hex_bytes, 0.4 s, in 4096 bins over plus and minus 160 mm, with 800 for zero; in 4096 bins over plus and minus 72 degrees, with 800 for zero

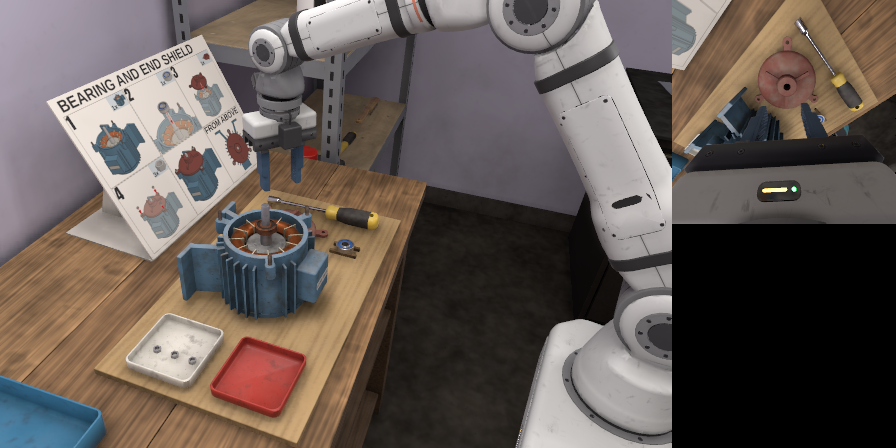R -70 463 787, 0 100 -1, 85 0 53, 48. Camera 602, 3 57 82, 100 -5 0

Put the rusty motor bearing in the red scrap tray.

4EA5A04937F980352890A
